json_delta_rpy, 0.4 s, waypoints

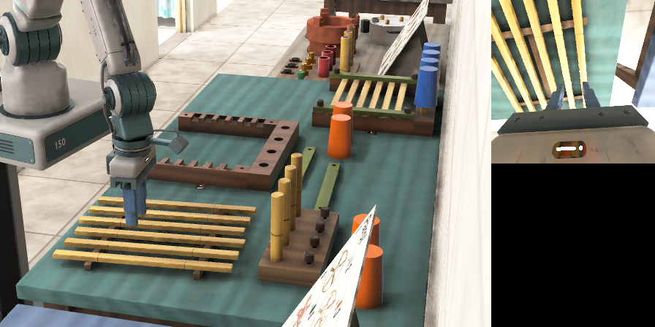R 491 -258 881, -1 0 -100, 25 -97 0, 36. Base. Camera 1252 -1343 1542, -41 82 -40, 89 45 0

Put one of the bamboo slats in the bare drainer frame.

{"arm": {"position": {"x": 21.7, "y": -22.8, "z": -54.4}, "rotation": {"roll": -0.3, "pitch": -0.2, "yaw": 2.8}}, "base": {"forward": -0.1, "left": 0.0, "turn_left": 0.0}}
